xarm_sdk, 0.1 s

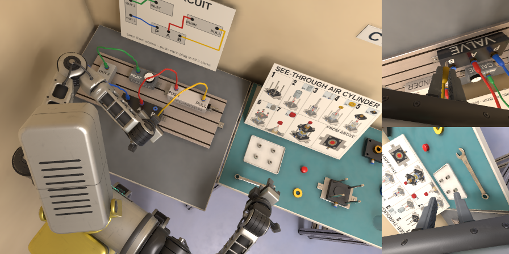R 410 -380 148, 71 0 -70, -69 18 -70, 33. L 389 93 105, 48 19 -86, 18 93 31, 12. Base. Camera 128 -172 1182, 28 12 -95, 55 -83 6
right.set_servo_cartesian([409.6, -380.2, 147.6, -135.0, 7.2, -97.1])
right.set_gripper_position(254)
left.set_servo_cartesian([388.8, 92.9, 105.2, 160.1, 24.3, 160.6])
left.set_gripper_position(94)
base.move(0.0, 0.0, 0.0)

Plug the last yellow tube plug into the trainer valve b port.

right.set_servo_cartesian([409.6, -380.2, 147.7, -135.0, 7.2, -97.1])
left.set_servo_cartesian([414.5, 77.4, 113.2, 164.7, 36.5, 166.5])
left.set_gripper_position(0)
